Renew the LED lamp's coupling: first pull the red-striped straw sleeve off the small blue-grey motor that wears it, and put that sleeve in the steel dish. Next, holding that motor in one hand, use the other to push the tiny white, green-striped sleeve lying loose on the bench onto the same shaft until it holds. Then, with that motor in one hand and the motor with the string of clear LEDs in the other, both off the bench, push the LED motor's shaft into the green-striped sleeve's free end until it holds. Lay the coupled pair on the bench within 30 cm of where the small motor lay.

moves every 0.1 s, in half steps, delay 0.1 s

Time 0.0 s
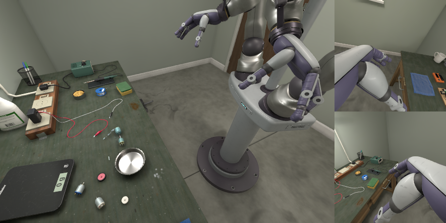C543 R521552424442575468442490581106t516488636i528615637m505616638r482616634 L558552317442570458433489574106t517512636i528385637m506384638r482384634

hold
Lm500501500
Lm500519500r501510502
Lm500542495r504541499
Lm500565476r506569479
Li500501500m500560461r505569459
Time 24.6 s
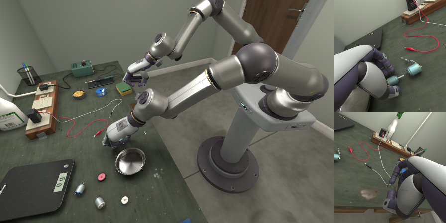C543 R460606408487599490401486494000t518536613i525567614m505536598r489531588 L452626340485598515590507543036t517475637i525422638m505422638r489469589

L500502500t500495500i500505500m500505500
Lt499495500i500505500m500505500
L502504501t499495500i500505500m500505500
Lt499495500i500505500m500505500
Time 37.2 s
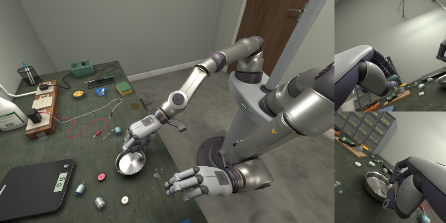C543 R469621324459586470431449450000t517535613i524567614m505536597r489530587 L504606288412545485542588521015t517464637i524433638m506433637r489472570

Rm500500501
hold
hold
R510494503
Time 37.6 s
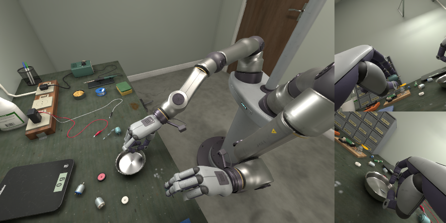C543 R469621324459586470431449450000t517535613i525567614m505536599r489530588 L504606288412545485542588521015t517464637i524433638m506433637r489472570

R520486506501502498500
R523484521507506495500
R523490534513508489500
R513498545516510486500
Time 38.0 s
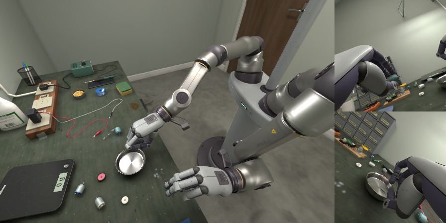C543 R473619326459587472429451450000t517535613i525567614m505536599r489530588 L504606288412545485542588521015t517464637i524433638m506433637r489472570

R504506549520512483500
R502510553519512481500
R500512556520512479500
R499512558516510477500
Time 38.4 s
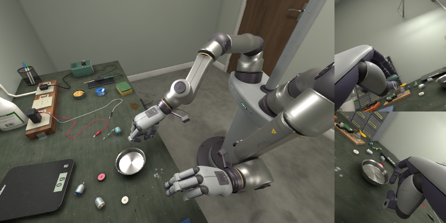C543 R475620338469594486420466451000t517535613i525567614m505536599r489530588 L504606288412545485542588521015t517464637i524433638m505433637r489472570

R500512556513508475500
R498510555508506475500
R499510549506504476500
R499508538503504481500
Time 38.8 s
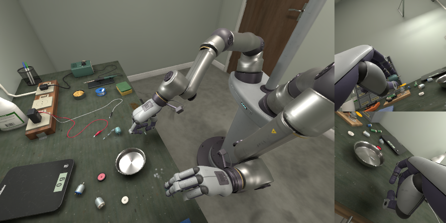C543 R475623350486599497413486454000t517535613i525567614m506536599r489530588 L504606288412545485542588521015t517464637i524433638m506433637r489472570

R501506523499502488500
hold
R500500504501500498500
R500500500
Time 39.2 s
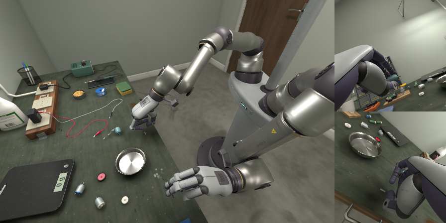C543 R475624356495600497411494455000t517535613i525567614m506536599r489530588 L503606288412545485542588521015t517464637i524433638m505433637r489472570

hold
hold
hold
hold
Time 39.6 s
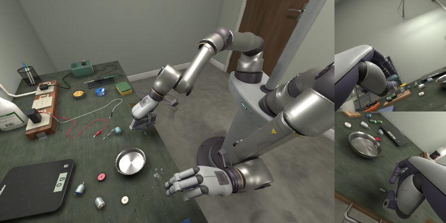C543 R475624356496600498411495455000t517535613i525567614m505536599r489530588 L503606288412545485542588521015t517464637i524433638m505433637r489472570

R497508496
R496518495500498500500
R495526497
R493526496500498500500
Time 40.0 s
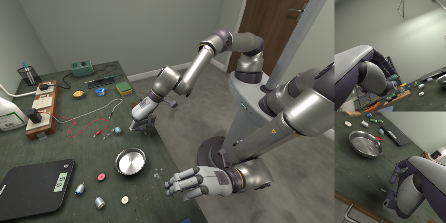C543 R475626356496600498411495454000t517535613i525567614m506536599r489530588 L504606288412545485542588521015t517464637i524433638m506433637r489472570

R495524497
R498518499
hold
R500504500
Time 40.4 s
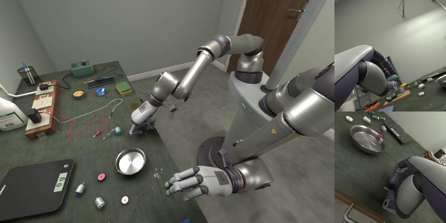C543 R474631355496600498412495454000t517535613i525567614m506536599r489530588 L503606288412545485542588521015t517464637i524433638m505433637r489472570

hold
hold
hold
hold
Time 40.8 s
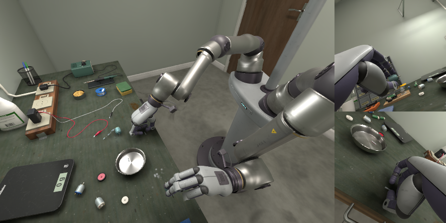C543 R474631355496600498412495454000t517535613i525567614m505536599r489530588 L504606288412545485542588521015t517464637i524433638m506433637r489472570

hold
R500502500
hold
hold
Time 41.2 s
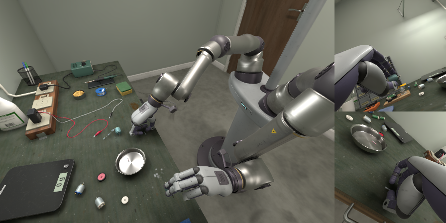C543 R474631355496600498412495454000t517535613i525567614m505536599r489530588 L504606288412545485542588521015t517464637i524433638m505433637r489472570

hold
hold
R500502500
hold
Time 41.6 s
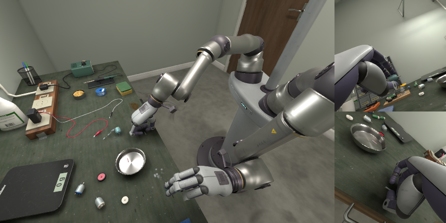C543 R474631355496600498412495454000t517535613i525567614m506536599r489530588 L503606288412545485542588521015t517464637i524433638m505433637r489472570

hold
hold
R500502500
hold
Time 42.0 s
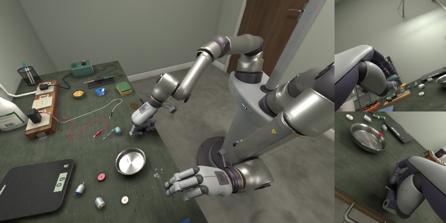C543 R474632355496600498412495454000t517535613i525567614m506536599r489530588 L503606288412545485542588521015t517464637i524433638m505433637r489472570

hold
hold
hold
hold
